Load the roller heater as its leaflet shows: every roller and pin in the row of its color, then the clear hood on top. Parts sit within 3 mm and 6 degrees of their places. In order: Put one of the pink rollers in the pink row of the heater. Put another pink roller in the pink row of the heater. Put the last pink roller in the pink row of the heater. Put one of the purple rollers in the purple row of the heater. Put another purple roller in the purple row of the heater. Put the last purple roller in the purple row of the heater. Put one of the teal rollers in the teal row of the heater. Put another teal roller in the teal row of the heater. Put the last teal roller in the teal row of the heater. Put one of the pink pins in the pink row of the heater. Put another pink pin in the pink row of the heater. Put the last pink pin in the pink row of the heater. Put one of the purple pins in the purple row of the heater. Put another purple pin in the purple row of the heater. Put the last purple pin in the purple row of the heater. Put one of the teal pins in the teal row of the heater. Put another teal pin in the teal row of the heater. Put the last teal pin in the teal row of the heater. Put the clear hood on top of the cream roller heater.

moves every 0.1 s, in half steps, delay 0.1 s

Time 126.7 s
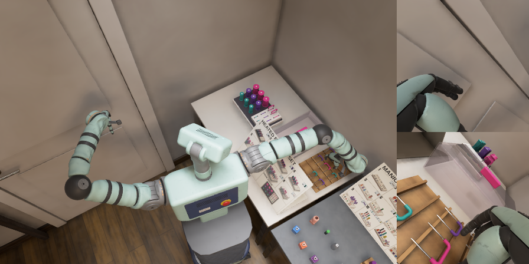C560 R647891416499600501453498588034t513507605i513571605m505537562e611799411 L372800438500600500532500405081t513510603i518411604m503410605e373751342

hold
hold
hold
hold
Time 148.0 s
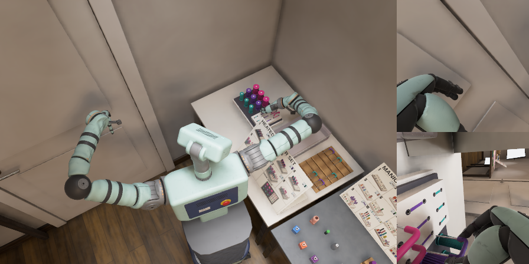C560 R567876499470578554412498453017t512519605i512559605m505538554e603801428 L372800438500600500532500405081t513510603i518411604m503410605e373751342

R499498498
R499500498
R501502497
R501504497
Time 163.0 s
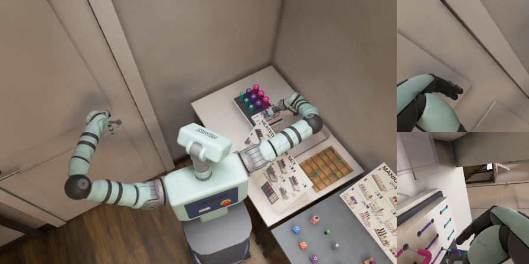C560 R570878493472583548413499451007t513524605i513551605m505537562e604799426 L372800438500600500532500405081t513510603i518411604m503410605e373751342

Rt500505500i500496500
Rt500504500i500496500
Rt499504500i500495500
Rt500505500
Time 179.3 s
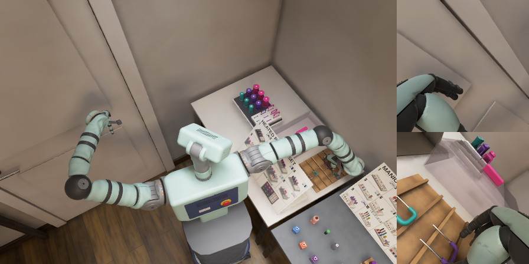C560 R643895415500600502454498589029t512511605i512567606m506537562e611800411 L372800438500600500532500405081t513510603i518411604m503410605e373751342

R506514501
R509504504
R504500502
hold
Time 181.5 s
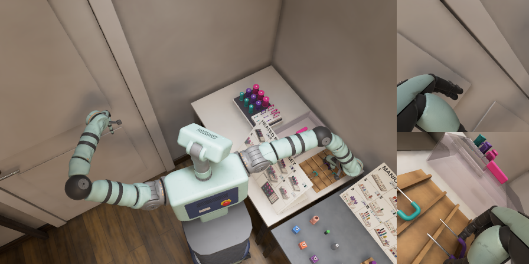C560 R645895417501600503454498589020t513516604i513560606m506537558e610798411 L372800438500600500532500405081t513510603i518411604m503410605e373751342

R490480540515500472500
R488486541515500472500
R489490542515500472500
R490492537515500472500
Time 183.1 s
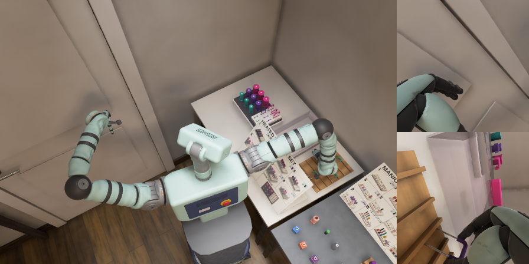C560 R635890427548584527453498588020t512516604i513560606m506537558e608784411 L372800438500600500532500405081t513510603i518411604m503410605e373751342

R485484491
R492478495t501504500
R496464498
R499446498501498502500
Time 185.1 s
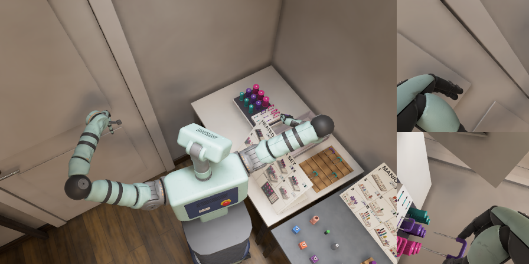C560 R585852476488546588403476499020t513516605i513560606m506537558e603772408 L372800438500600500532500405081t513510603i518411604m503410605e373751342

R425508580489462476500
R440526566485462476500
R466564540482462476500
R491594515481462477500
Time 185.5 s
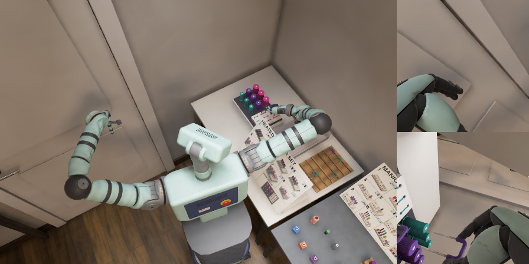C560 R570858492472557577405492471020t513516605i513560606m506537558e605783417 L372800438500600500532500405081t513510603i518411604m503410605e373751342

R501586502482470483500
R502560499487480487500
R501530497493490493500
hold
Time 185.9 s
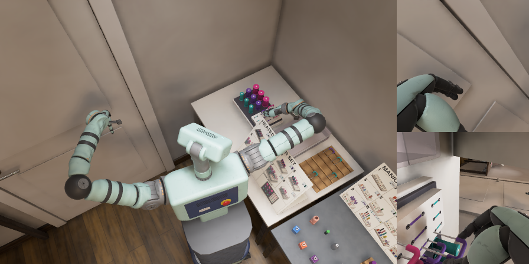C560 R570875493464569563412498453020t513516605i513560606m506537558e605795424 L372800438500600500532500405081t513510603i518411604m503410605e373751342

R498496497499500498500
hold
hold
R496496498498500497500
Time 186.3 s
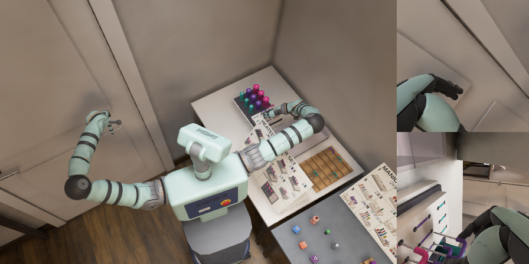C560 R570876493465570563412498452020t513516605i513560606m506537558e605795424 L372800438500600500532500405081t513510603i518411604m503410605e373751342

R496496498497498492500
R496498498
R496502498499500498500
R498504497
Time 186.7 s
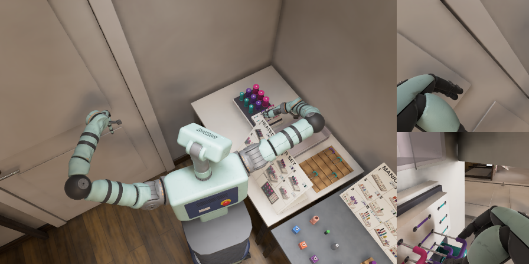C560 R569876493467572561412501452020t513516605i513560606m506537558e604795425 L372800438500600500532500405081t513510603i518411604m503410605e373751342

R501504497
R501502497
hold
hold
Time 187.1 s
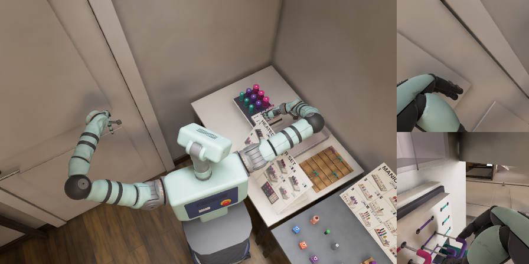C560 R569877493467572561412501452020t513516605i513560606m506537558e604796425 L372800438500600500532500405081t513510603i518411604m503410605e373751342

hold
R499508498
R499518498
R499516498
R499510498t500503499i500497499
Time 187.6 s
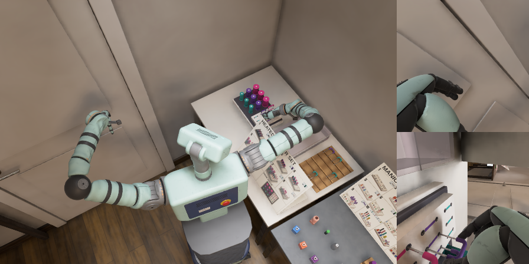C560 R569880493467572561412501452020t513516605i513560606m506537558e604798426 L372800438500600500532500405081t513510603i518411604m503410605e373751342

Rt500501500i500499500
Rt500499500i500501500
Rt500499500i500501500
Rt500498500i500502500
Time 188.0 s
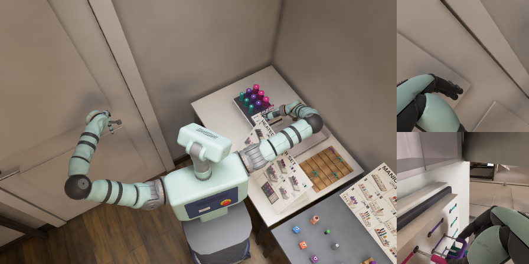C560 R569881493467572561412501452021t513515605i513561606m506537558e604799426 L372800438500600500532500405081t513510603i518411604m503410605e373751342

Rt500497500i500503500
Rt500497500i500503500
Rt500497500
Rt500497500
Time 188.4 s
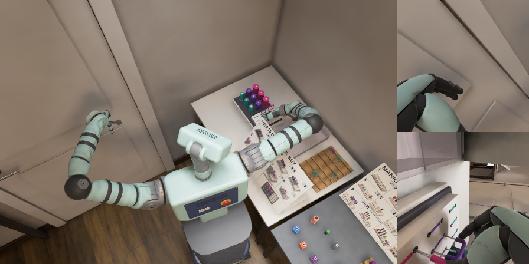C560 R569881493467572561412501452025t513513605i513564605m506537558e604798426 L372800438500600500532500405081t513510603i518411604m503410605e373751342

Rt500497500
Rt501497500
Rt501497500
Rt501496500
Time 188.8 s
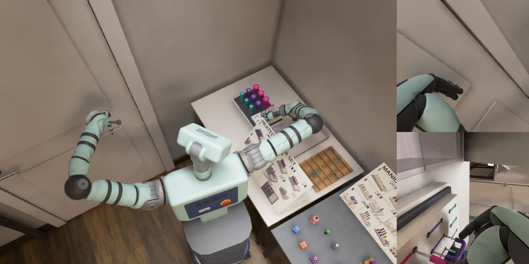C560 R569881493467572561412501452026t513512605i513564605m506537558e604798426 L372800438500600500532500405081t513510603i518411604m503410605e373751342

hold
hold
R502474499
R507450496500502500500t502494500i500504500m500500501
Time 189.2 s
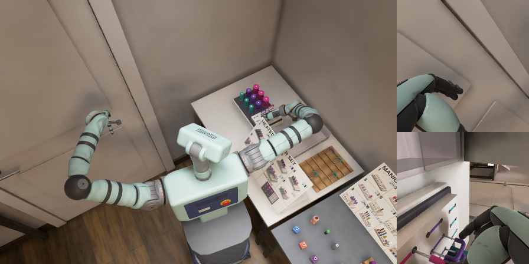C560 R569879493467572561412501452029t513510605i513564605m506537558e604797425 L372800438500600500532500405081t513510603i518411604m503410605e373751342

R534446476495510503500t500499500m500500503
R567456456489520505500t499502500i500503500
R589470442481534507500m500500503
R599484435476544511500
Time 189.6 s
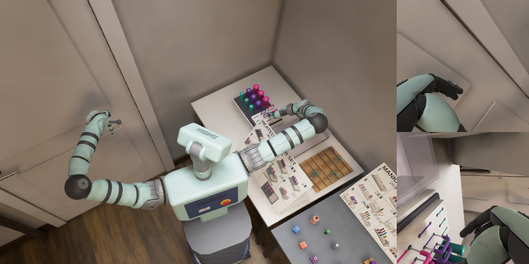C560 R583870485475576560406495467031t513509605i513568605m506537561e605786418 L372800438500600500532500405081t513510603i518411604m503410605e373751342

R605490434475548509500m500500502
R604492437475548509500t500501500
R604492437473548510500
R606494435472548508500
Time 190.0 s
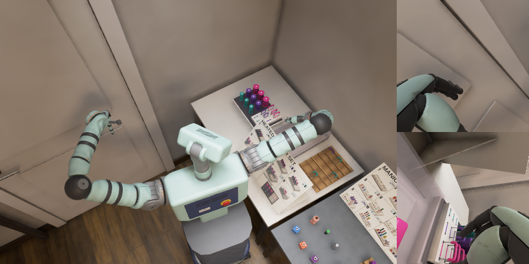C560 R606869470489586550401485505029t513510605i513568605m506537562e605779413 L372800438500600500532500405081t513510603i518411604m503410605e373751342

R606494435474550507500
R606496435475550509500
R604502437475550509500
R605508438474548507500
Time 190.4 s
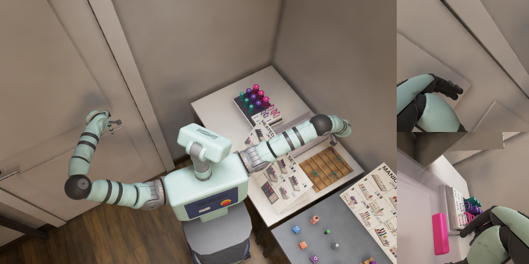C560 R630870456499594534412483545029t513511605i513568605m506537563e606781413 L372800438500600500532500405081t513510603i518411604m503410605e373751342

R605514438472548508500
R602526440472550508500
R581558451474550507500e515584502
R557586466475548506500
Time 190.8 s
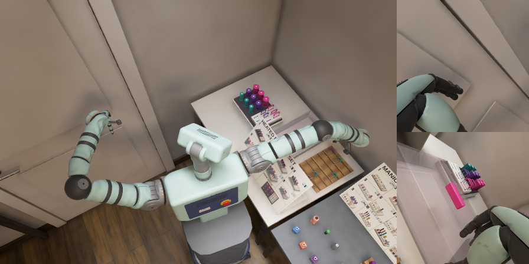C560 R652877443500599513436490576029t513511605i513568605m506537563e610796413 L372800438500600500532500405081t513510603i518411604m503410605e373751342

R535582480480538506500
R522560486485528502500
R509532492
R501508497499504498500
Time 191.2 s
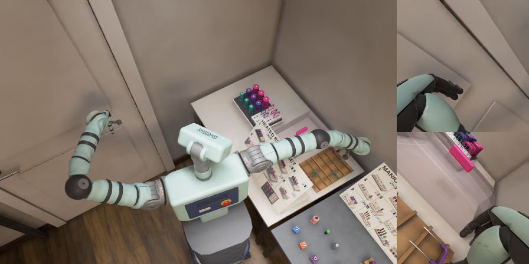C560 R658890440498600502453497588029t513511605i513568605m506537563e610810412 L372800438500600500532500405081t513510603i518411604m503410605e373751342

hold
hold
R499498498
hold
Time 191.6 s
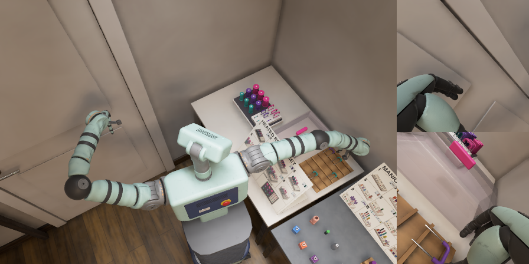C560 R658891440499600502454498589029t513511605i513568605m506537563e610810412 L372800438500600500532500405081t513510603i518411604m503410605e373751342

R491506494
R477520486500498500500
R479526485
R491526494500498500500
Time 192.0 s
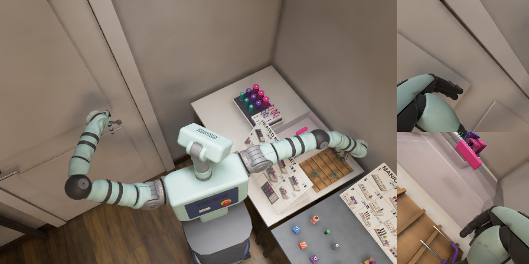C560 R655895438499600502453497588029t513511605i513568605m506537563e610810412 L372800438500600500532500405081t513510603i518411604m503410605e373751342

R503520501
R508510502
R507502503
hold
